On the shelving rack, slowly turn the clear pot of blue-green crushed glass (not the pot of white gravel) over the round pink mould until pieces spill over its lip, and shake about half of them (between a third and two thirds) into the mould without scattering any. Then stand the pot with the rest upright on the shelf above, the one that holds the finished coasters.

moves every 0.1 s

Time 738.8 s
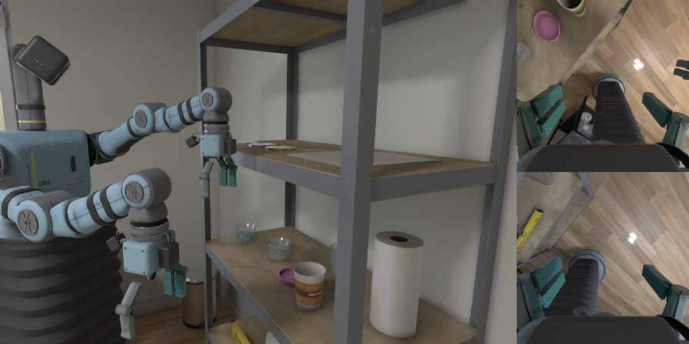C510 R453587381500600500467500405120e399547400 L474548453500600500467500405120e424501485

hold
R500502500 L500502500
R500507500e500507500 L500507500e500507500
R500513500e500514500 L500513500e500515500
R500521500e500522500 L499521500e499519500
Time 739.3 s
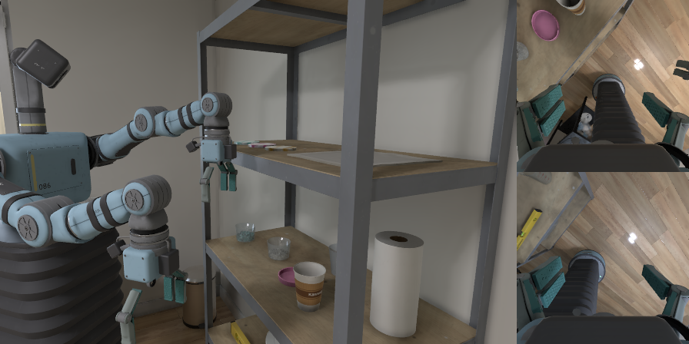C510 R453591381500600500467500405120e399550400 L474552453500600500467500405120e424503485

R500525500e500525500 L499525500e499522500
R500527500e500526500 L500528500e500525500
R500526500e500525500 L500526501e501526500
R500522501e500523500 L499522501e500523500
R499522501e500523500 L499522501e500523500
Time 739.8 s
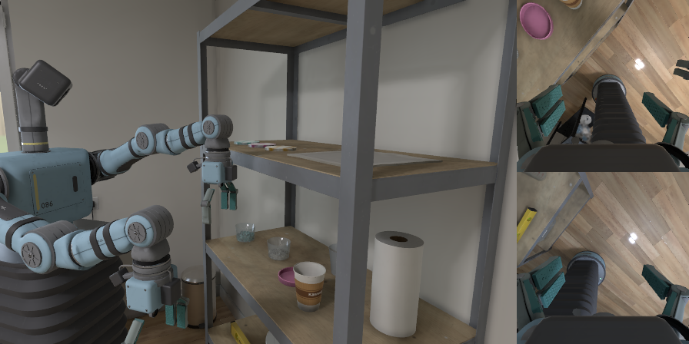C510 R453605381500600500467500405120e398563400 L474565453499600500467500405120e424516485

R499522500e500524500 L499523500e500523500
R500524500e500524500 L499524500e500524500
R500523500e500523500 L499523500e500524500
R500523500e500523500 L500523500e500523500
R500520500e500522500 L500520501e500521500
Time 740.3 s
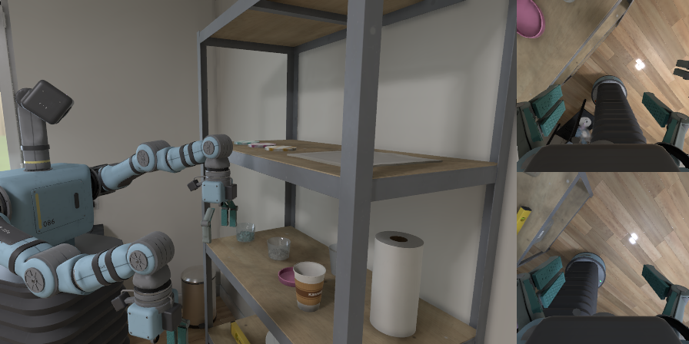C510 R453617381500600500467500405120e398575400 L474577453500600500467500405120e424528485

R500514500e501517500 L499514501e500520500
R500506501 L499506501e500511500
Le500503500
L500499500
R499501500
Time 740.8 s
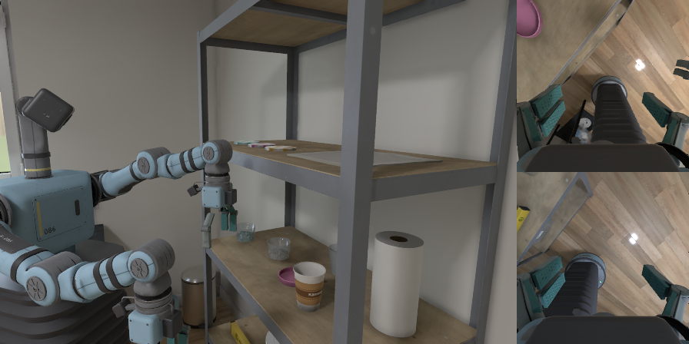C510 R453619381500600500467500405120e399580400 L474580453500600500467500405120e424533485

hold
hold
L504504501500499499500
L513512504501496497500
L524524509502491494500e512532500
L533535515504487491500e513546502
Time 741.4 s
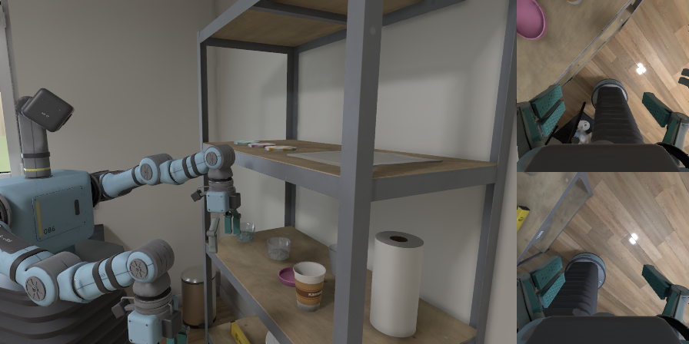C510 R453619381500600500467500405120e399580400 L478585455504600502473503404120e427540485

L535540521504484489500e511554503
L531541525504483488500
L521535524504486490500
L512522518503490493500
L505511509502495496500
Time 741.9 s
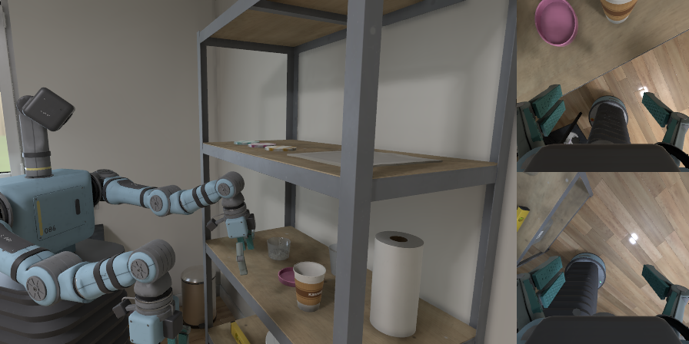C510 R453619381500600500467500405120e399579400 L491602465518598510498511401120e430564487

hold
hold
hold
L502502505500499499500
L504504512499497498500
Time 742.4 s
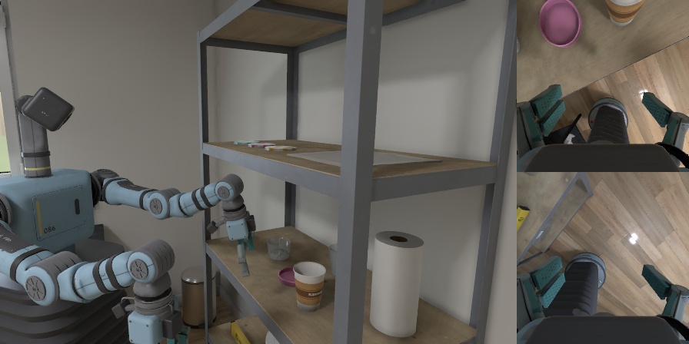C510 R453619381500600500467500405120e399579400 L492603466520597512501512401120e430566487

L508508522499495497500
L512511531499493495500
L514513541498491494500
L515513547498490493500
L513511551498490492500
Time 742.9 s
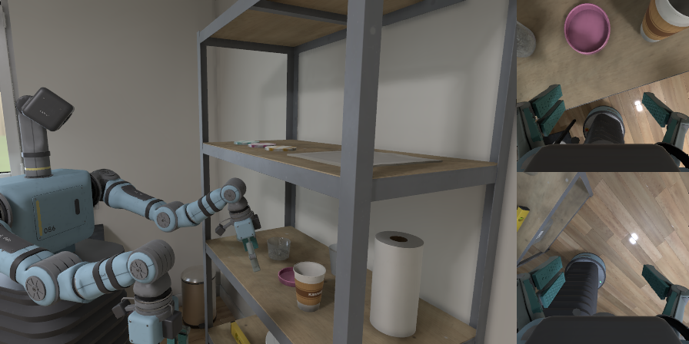C510 R453619381500600500467500405120e399579400 L498608483527596511514507401120e432579497

L510508552498490491500
L506505554499490490500
L503504555501490489500
L498502554502490488500
L494501553503489488500
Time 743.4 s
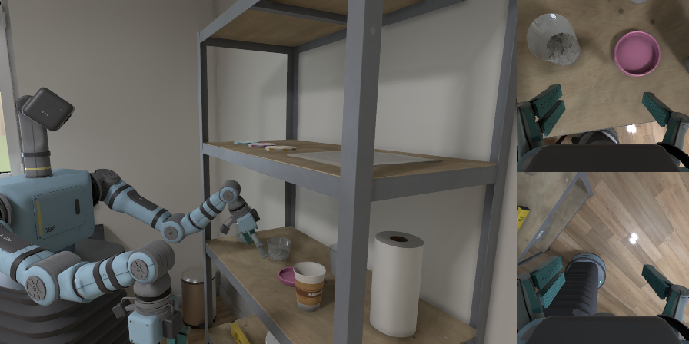C510 R453619381500600500467500405120e399579400 L501611510542589515532501405120e430595515

L489501554504488488500
L485501552506487488500
L482501551507487489500
L480501550507487490500
L480501546507487491500
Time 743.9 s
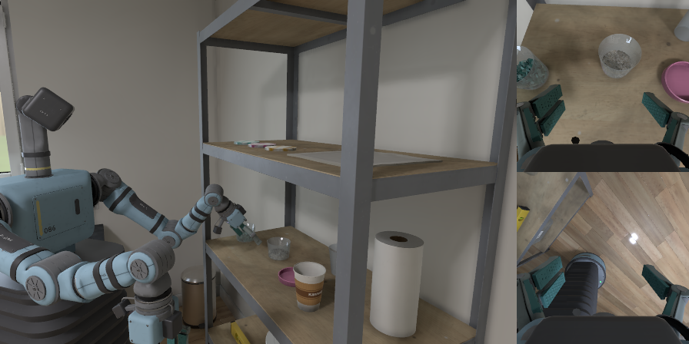C510 R453620381500600500467500405120e399579400 L493611537555577532551500414120e420607535

L482501538506488493500
L487501528505491495500
L492501517503494498500
L496500508
hold
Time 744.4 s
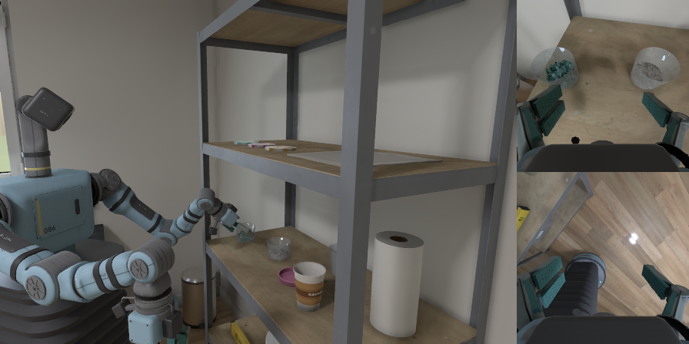C510 R453619381500600500467500405120e399579400 L487611550556570544562500421120e414610545

hold
hold
L498501505501499499500
L495501510501497499500
L492502519502495498500
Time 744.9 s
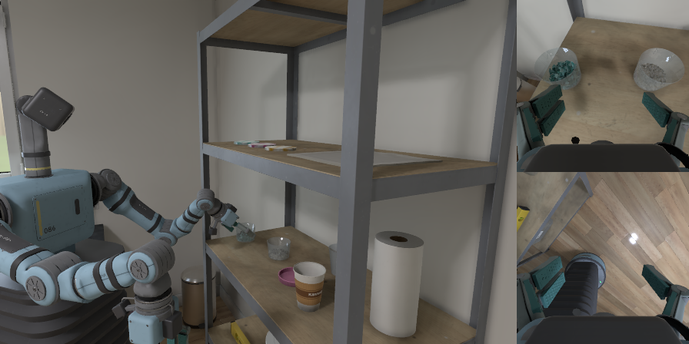C510 R453620381500600500467500405120e399579400 L486611552556569546563501422120e413610547

L490503527503493497500
L489506535504491497500
L490509539504491497500
L495512539504492497500
L500515538503493497500
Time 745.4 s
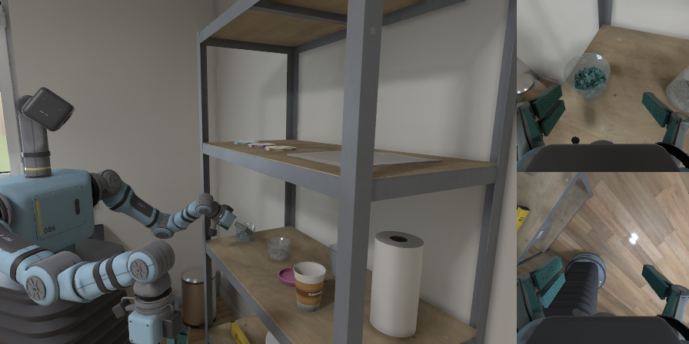C510 R453619381500600500467500405120e399579400 L482614567553563556572501431120e405608561

L506515534502495497500
L510515529502496498500
L511513521501498498500
L509509514
L506506508
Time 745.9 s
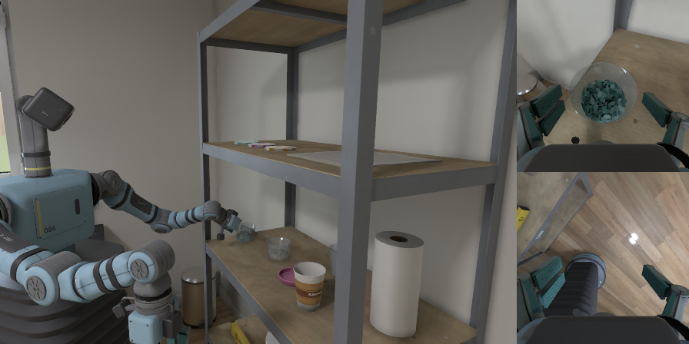C510 R453620381500600500467500405120e399579400 L486622583551559562577500436120e403605567

L504503504501500499500
hold
hold
hold
L500500500
L500500500500500500461
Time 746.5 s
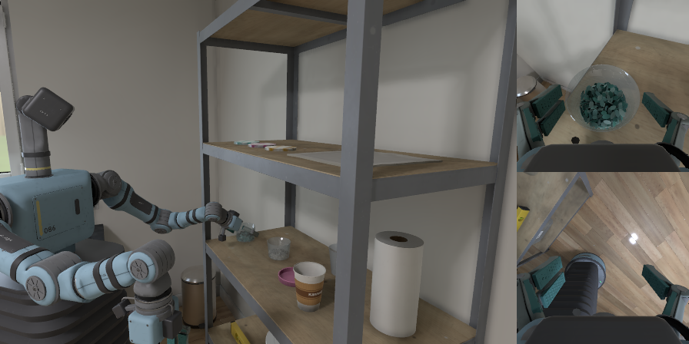C510 R453620381500600500467500405120e399579400 L487623584552558563577500436120e403605567

hold
hold
hold
hold
hold
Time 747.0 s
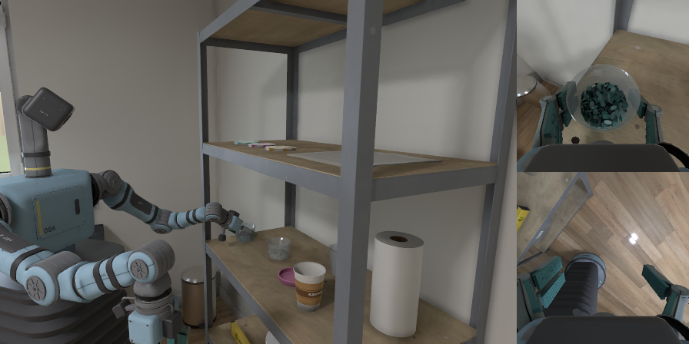C510 R453619381500600500467500405120e399579400 L487623584551558563577500437084e403605566

hold
L500500500500500500496
hold
hold
hold
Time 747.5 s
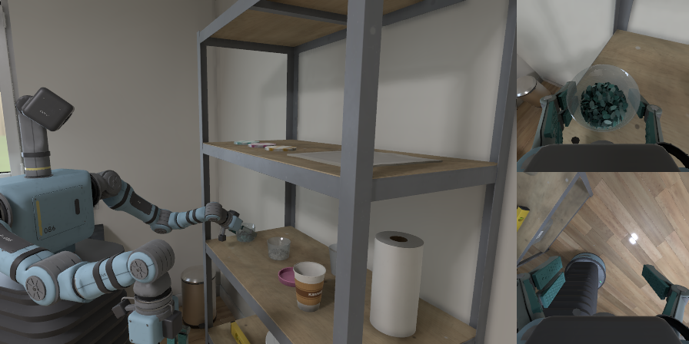C510 R453619381500600500467500405120e399579400 L487623584551558563577500437084e403606566

hold
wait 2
L500499499
L501497497500501500500
L503492492500503500500
L506487487500505500500
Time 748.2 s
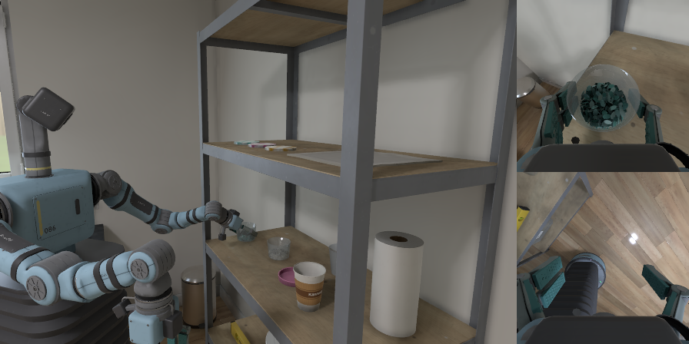C510 R453619381500600500467500405120e399579400 L488622582553559562576500435083e403605566

L509481480500509500500
L513476474500512500500
L517471468500515500500
L520469465499517500500
L521470465499518499500
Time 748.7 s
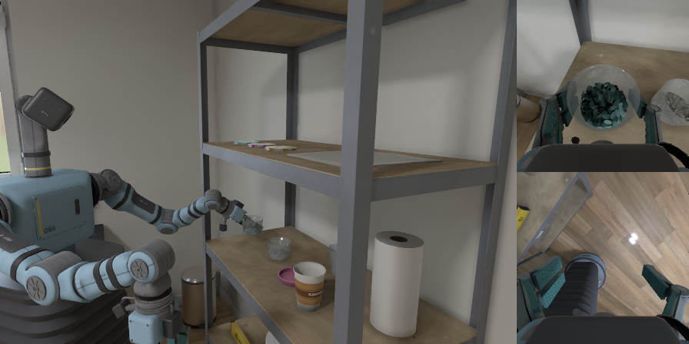C510 R453619381500600500467500405120e399579400 L496608567565559547558500419083e410604561

L522472464500520499500
L522477464501520500500
L521481465502519501500
L520486467504518502500
L519490469507517504500
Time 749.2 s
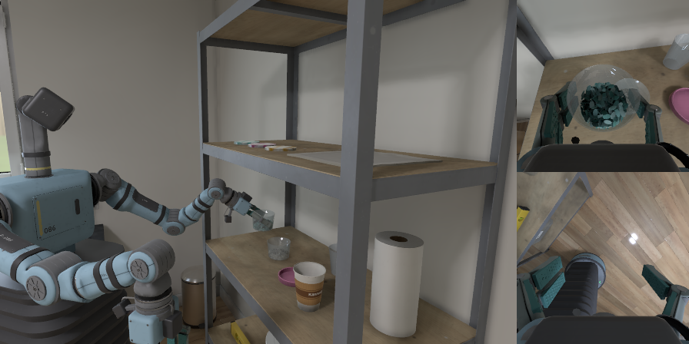C510 R453619381500600500467500405120e399579400 L507599550576560526529505404083e418601552

L518493472509516505500
L517495473510516505500
L516497474511515504500
L515498475512515504500
L515499475513515504500
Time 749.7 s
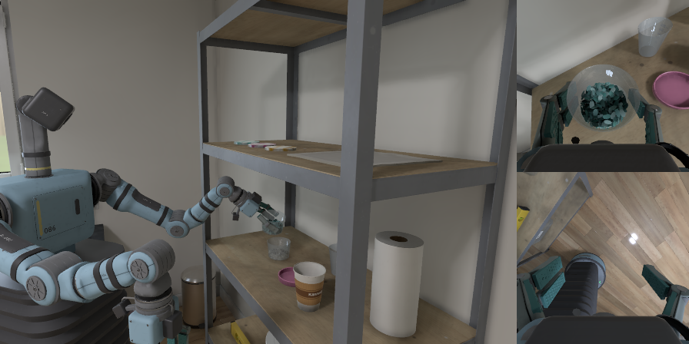C510 R453620381500600500467500405120e399580400 L516597537576563518501526403083e426599539

L515500475513514504500
L516502475513514503500
L515504476512514502500
L515506478513514501500
L515508479513514501500
